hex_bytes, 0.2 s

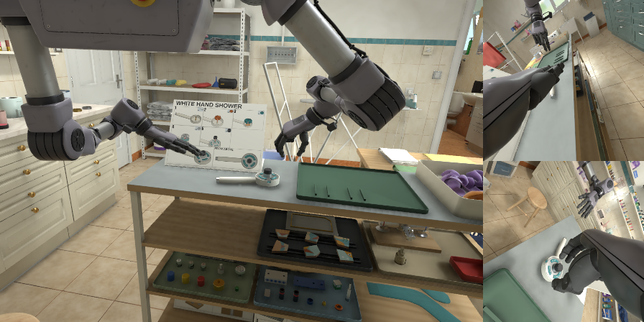R 181 309 993, -1 95 32, -100 0 -4, 42, tips 15 18 125, 23 75 125, 5 75 125, -11 40 66, -27 37 60. L -228 353 957, 18 98 -6, -98 17 -11, 29, tips 55 -104 74, 30 -143 97, 5 -153 102, -20 -144 98, -44 -120 88. Base. Camera 459, 1 33 94, 100 -3 0

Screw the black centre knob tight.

done
